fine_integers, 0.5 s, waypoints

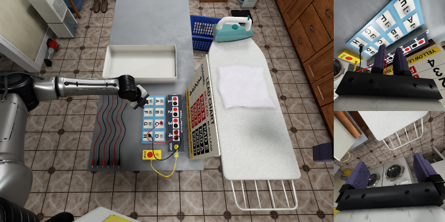R 355 -375 477, 0 0 -100, 0 -100 0, 94. L 471 222 166, 11 -19 -97, 87 -46 19, 21. Head 17 69. Camera 213 17 850, 34 11 -93, 30 -96 0
35523,-37540,47664,-31397,-16,3,9400,47148,22232,16622,25062,14937,-81,2061,3006,12015

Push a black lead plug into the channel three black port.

35522,-37551,47679,-31408,-22,6,9400,50399,29820,15682,27687,11563,7045,2061,3028,12015
